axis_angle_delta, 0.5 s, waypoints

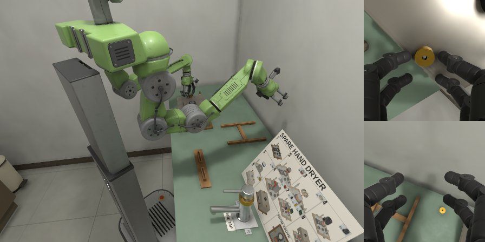R 626 -368 318, 68 -14 -71, -21 -98 0, 54, tips 18 -35 147, 18 35 146, -18 35 146, -18 -35 147. L 593 250 129, 0 0 -100, -97 -22 0, 34, tips 19 25 147, 18 -25 146, -18 -25 146, -18 25 147. Base. Camera -230 -743 807, 49 65 -58, 76 -64 -8

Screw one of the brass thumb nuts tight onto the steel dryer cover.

right position: 0.0 0.0 0.0; thumb: 0.0 -0.1 0.0; index: 0.0 0.1 0.0; middle: 0.0 0.1 0.0; ring: 0.0 0.0 0.0
left position: 0.1 0.0 0.0; rotation: 0.01 -0.62 -0.78 0.7; gripper: 1.6; thumb: -0.1 -1.0 0.0; index: 0.0 1.0 0.0; middle: 0.0 0.8 0.0; ring: 0.0 -0.9 0.0
base: 0.0 0.0 0.0
